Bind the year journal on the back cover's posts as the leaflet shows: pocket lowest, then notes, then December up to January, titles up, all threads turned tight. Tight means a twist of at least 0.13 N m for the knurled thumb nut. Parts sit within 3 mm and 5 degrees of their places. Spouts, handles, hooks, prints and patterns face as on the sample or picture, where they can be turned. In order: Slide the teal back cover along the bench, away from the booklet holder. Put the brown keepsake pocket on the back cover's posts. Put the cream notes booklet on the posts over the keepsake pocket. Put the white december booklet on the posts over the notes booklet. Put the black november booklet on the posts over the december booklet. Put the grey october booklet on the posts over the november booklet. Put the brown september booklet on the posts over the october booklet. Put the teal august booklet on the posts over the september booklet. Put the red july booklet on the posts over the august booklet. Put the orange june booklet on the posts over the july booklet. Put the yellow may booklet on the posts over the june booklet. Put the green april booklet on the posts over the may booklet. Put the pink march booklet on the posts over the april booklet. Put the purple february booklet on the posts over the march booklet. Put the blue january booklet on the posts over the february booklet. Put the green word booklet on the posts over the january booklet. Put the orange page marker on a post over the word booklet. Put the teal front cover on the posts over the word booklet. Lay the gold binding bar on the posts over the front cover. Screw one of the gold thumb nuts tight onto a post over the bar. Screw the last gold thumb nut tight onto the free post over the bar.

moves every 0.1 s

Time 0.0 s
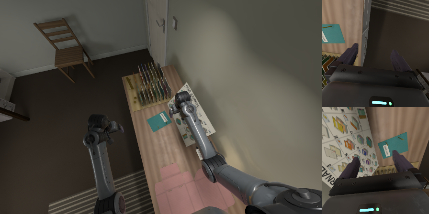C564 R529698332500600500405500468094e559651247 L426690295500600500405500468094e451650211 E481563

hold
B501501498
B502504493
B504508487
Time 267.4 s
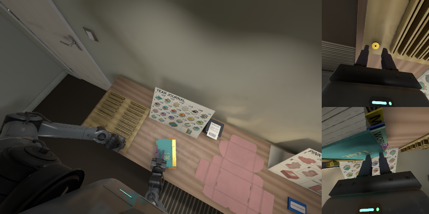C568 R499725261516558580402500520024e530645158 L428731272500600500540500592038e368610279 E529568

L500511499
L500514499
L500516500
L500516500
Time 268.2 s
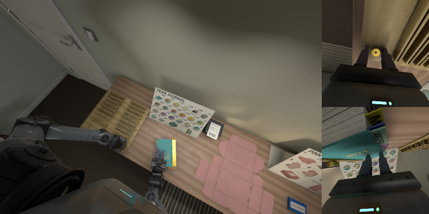C568 R499725261516558580402500520024e529645158 L427740272500600500540500591038e372616277 E529568

L501500499
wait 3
L500500500500500500462
hold
hold
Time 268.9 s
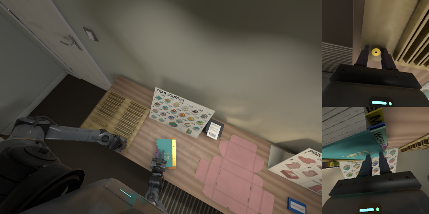C568 R499725261516558580402500520024e529645158 L428740272500600500540500591038e372616277 E529568

hold
hold
hold
L500499500
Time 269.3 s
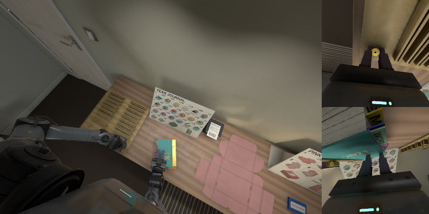C568 R499725261516558580402500520024e529645158 L428740272500600500540500591023e372616277 E529568

L500496500
L504489501500497500500
L510481501500494500500
L520477503500488500500
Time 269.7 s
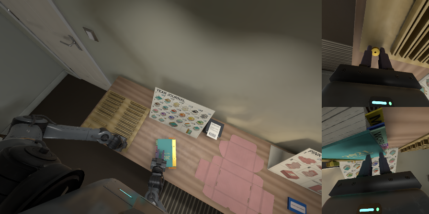C568 R499725261516558580402500520024e529645158 L431734272500600500534500594023e370614278 E529568

L533476504500480500500
L546479505500474500500
L555484507500469500500e528531495
L559488508500465500500e538539491
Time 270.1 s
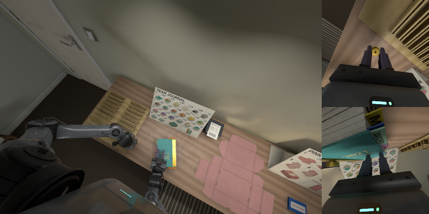C568 R499725261516558580402500520024e529645158 L452726275500600500492500600023e377622276 E529568

L561490508500464500500e546542485
L561491507500464500500
L562491507500463500500
L560492507500463501500
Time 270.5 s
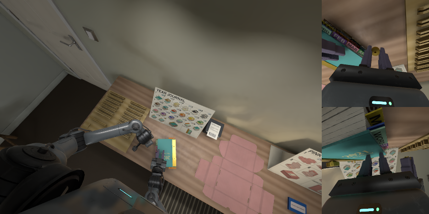C568 R499725261516558580402500520024e529645158 L479721278500600500440500580023e399640268 E529568

L559492506500464501500
L557493503500466500500
L553496499500467500500
L547500494500468500500
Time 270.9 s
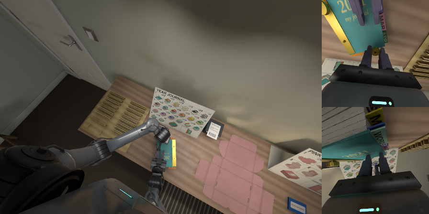C568 R499725261516558580402500520024e529645158 L503719279499600499408500539023e426648257 E529568

L542504489501470499500
L536505488501473499500
L531505488501476499500
L525504490500481499500
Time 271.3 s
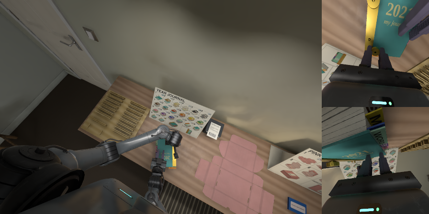C568 R499725261516558580402500520024e529645158 L519721273500600500400500500023e436648256 E529568

L516503494500488500500
L508502497500494500500
L503501499
hold
hold
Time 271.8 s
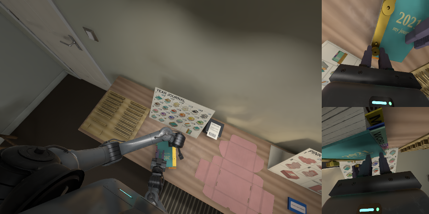C568 R499725261516558580402500520024e530645158 L522722272500600500400500492023e440648256 E529568

L500500495
L501501491
L501502490
L501502493
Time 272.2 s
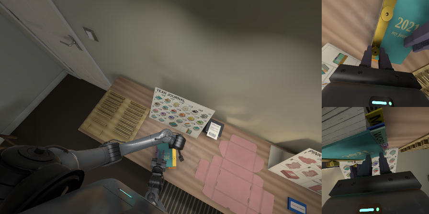C568 R499725261516558580402500520024e530645158 L522723269500600500400500492023e439648256 E529568

L501502496
L500503498
L500505500e501499507
L500506501500503500500
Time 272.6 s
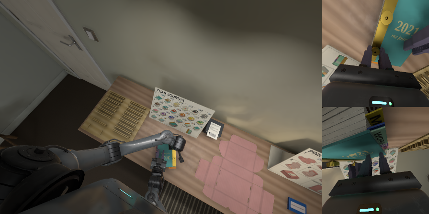C568 R499725261516558580402500520024e530645158 L523724268500600500400500492023e440648257 E529568

L500504500500524500500
L500503500500547500500
L500503500500556500500e512491529
L500503500500558500500
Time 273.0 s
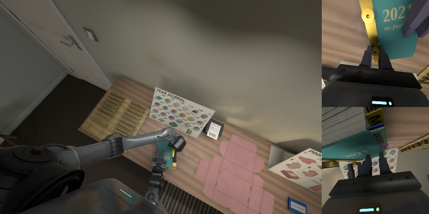C568 R499725261516558580402500520024e530645158 L523725268500600500412500548023e443645265 E529568

L500503500500559500500
L500503500501559500500
L500503500501558500500
L500503500500558500500
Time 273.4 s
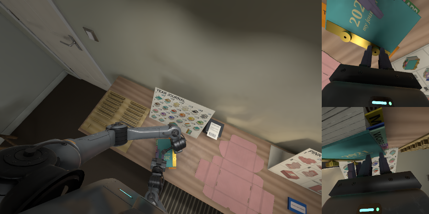C568 R499725261516558580402500520024e530645158 L523725268500600500481500598023e448640278 E529568

L500503500500559500500
L500503500501559499500e514482525
L500503499500558499500
L500503499500558499500
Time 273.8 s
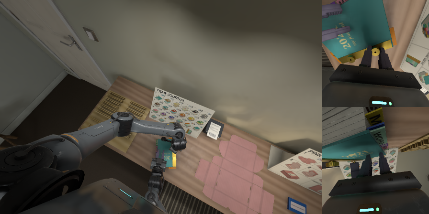C568 R499725261516558580402500520024e529645158 L523725268500600499564501577023e454632288 E529568

L500503499500559499500
L500503499500559499500
L500503499500558499500
L500503499500558499500
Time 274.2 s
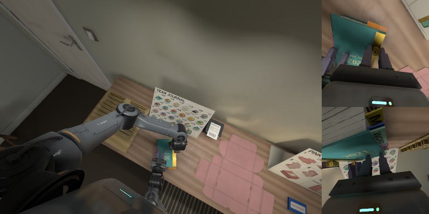C568 R499725261516558580402500520024e529645158 L523725268499600500600501499023e460625295 E529568

L500503499500559499500
L499503499500559499500
L499503499499559499500
L499503499499559500500
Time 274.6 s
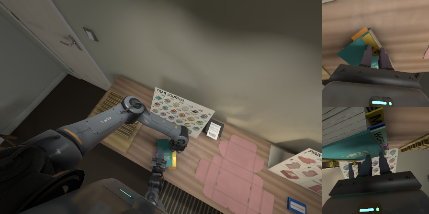C568 R499725261516558580402500520024e529645158 L523725268500600500562501422023e467617299 E529568

L499503500499558500500e520479505
L499503500499559500500
L499503500499559500500
L499503500499558500500e512488499
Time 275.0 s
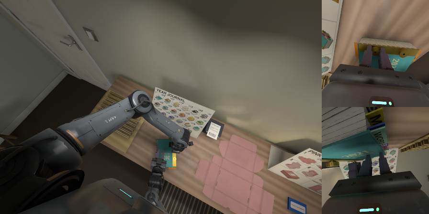C568 R499725261516558580402500520024e530645158 L523725268500600500478500402023e476607301 E529568

L499503500499558500500e504497499
L499503500500559500500e501501499
L499503500500559500500e501501499
L499503500500554500500
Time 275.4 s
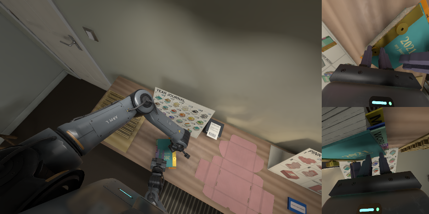C568 R499725261516558580402500520024e530645158 L523725268500600500411500455023e477605301 E529568

L499503500500534500500
hold
L499503500500503500500
hold
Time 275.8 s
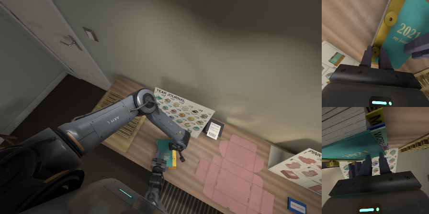C568 R499725261516558580402500520024e530645158 L523725268500600500401501483023e480603300 E529568

hold
L499503500500500501510
hold
hold
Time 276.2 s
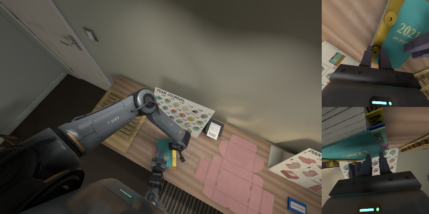C568 R499725261516558580402500520024e530645158 L523725268500600500401500483023e480603300 E529568

hold
hold
hold
L501500499500496500500
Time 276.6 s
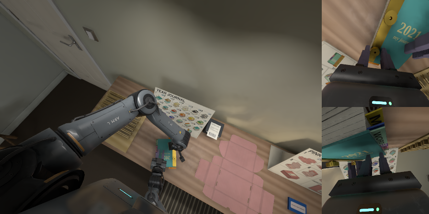C568 R499725261516558580402500520024e530645158 L523726268500600500401500483033e480603300 E529568

L501500499500475500500
L500500499500454500500
L499500500500445500500
L499500500500443500500
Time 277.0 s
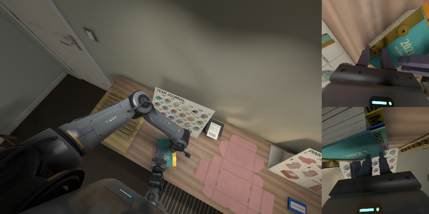C568 R499725261516558580402500520024e530645158 L523725268500600500427500432033e474609300 E529568

L500500500500442500500
L500500500500442500500
L500500500500442500500
L500500500500442500500
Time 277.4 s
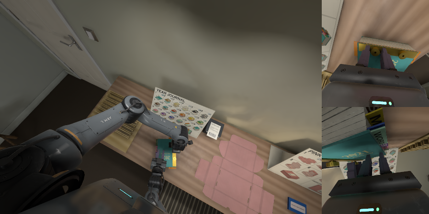C568 R499725261516558580402500520024e530645158 L523725268500600499507499400033e466618298 E529568

L500500500501443500500
L500500500501443500500
L500500499500442500500
L500500500500442500500
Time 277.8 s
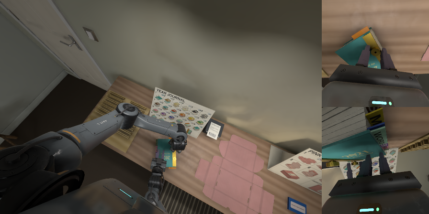C568 R499725261516558580402500520024e530645158 L523725268500600500582500443033e459626294 E529568

L500500500500443500500e484519483
L501500500500443500500
L500500499500443500500
L500500500500443500500
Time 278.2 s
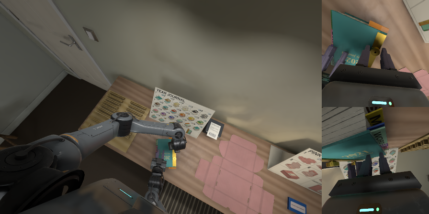C568 R499725261516558580402500520024e530645158 L523725268500600499596500527033e452634286 E529568

L500500500500442500500
L500500500501442500500
L501500499501443500500
L501500499500443500500
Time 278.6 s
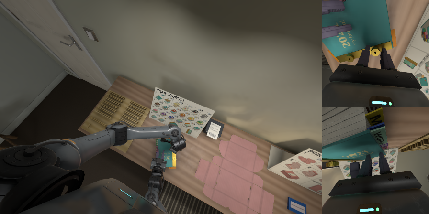C568 R499725261516558580402500520024e530645158 L523725268500600500540500592033e446641275 E529568

L500500500500443500500
L500500500500443500500
L500500500500443500500
L500499500500443500500
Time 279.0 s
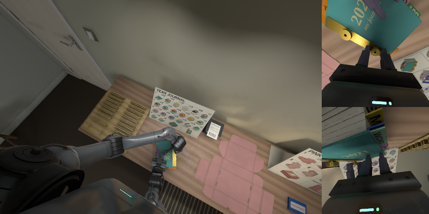C568 R499725261516558580402500520024e530645158 L523725268500600500454500589033e442646262 E529568

L500499500501443500500
L500500500501443500500
L501500500501443500500
L500500500501447500500
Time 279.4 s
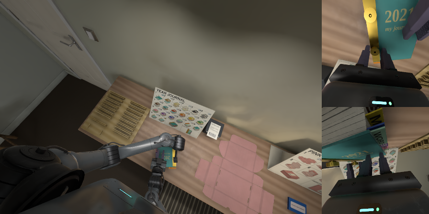C568 R499725261516558580402500520024e530645158 L523725268499600500402499521033e438648252 E529568

L501499500501468499500
L500500500500489499500
L500500500
hold
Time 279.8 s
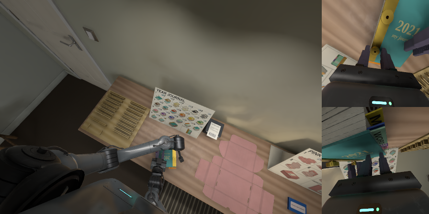C568 R499725261516558580402500520024e530645158 L523725268500600500400500491033e437649249 E529568

hold
hold
L500500500500501500495
hold
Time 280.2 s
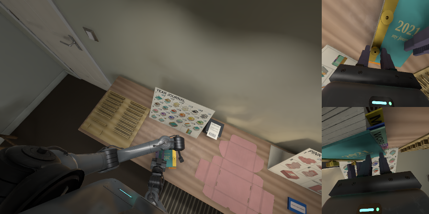C568 R499725261516558580402500520024e530645158 L523725268500600500400500492033e437649249 E529568

hold
hold
hold
L500500500500500500495
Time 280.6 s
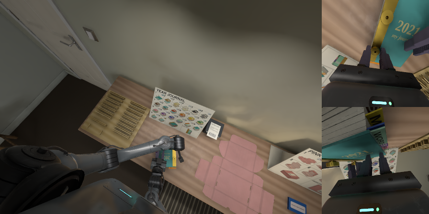C568 R499725261516558580402500520024e530645158 L523725268500600500400500492024e437649249 E529568

hold
L500500500500500500495
hold
hold
L500500500500513500500
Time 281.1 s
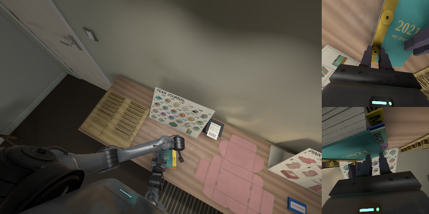C568 R499725261516558580402500520024e530645158 L523725268500600500400500492023e437649249 E529568

L500500500500536500500e503499514
L500500500501552500500
L500500500501558500500
L500500500500558500500
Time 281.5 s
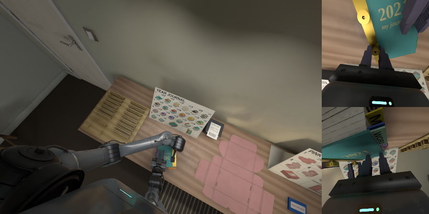C568 R499725261516558580402500520024e530645158 L523724268500600500418500558023e439648256 E529568

L500500500500558500500
L500500500500558500500
L500500500500558500500e511489532
L500500500500558500500
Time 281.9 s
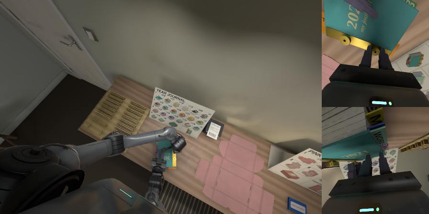C568 R499725261516558580402500520024e530645158 L523725268500600500493500600023e444645267 E529568

L500500500500558500500
L500500500500558499500
L500500500500557500500
L500500500500557500500
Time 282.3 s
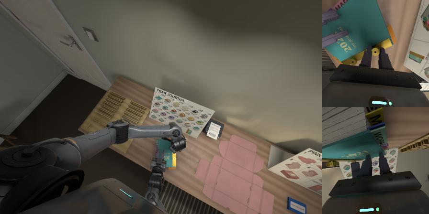C568 R499725261516558580402500520024e529645158 L523725268500600500573500568023e449638280 E529568

L500500500500558499500
L500500500500558500500
L500500500500557500500
L500500500500557499500
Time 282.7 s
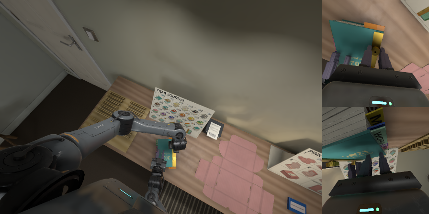C568 R499725261516558580402500520024e529645158 L523725268500600500599500487023e455631290 E529568

L500500500500558500500
L500501500500558500500
L500500500500557499500
L500500500500557499500
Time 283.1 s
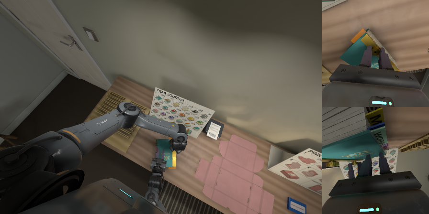C568 R499725261516558580402500520024e529645158 L523725268500600500553500415023e461623296 E529568

L500501500500558500500
L500501500500558500500
L500501500500557500500
L500501500500558500500
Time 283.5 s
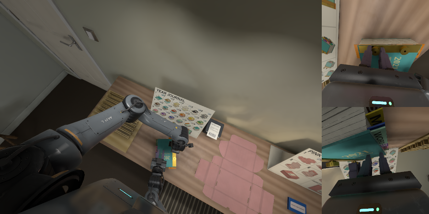C568 R499725261516558580402500520024e529645158 L523725268500600500467500405023e469615300 E529568

L500501500500558500500
L500501500500557500500
L500501500500557500500
L500501500500545500500
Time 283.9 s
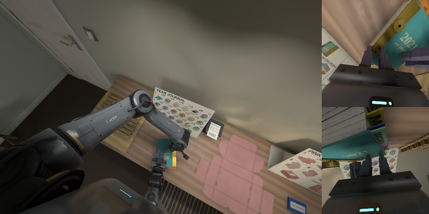C568 R499725261516558580402500520024e529645158 L523725268500600500406500465023e477606301 E529568

L500501500500521500500
L500501500500505500500
hold
hold
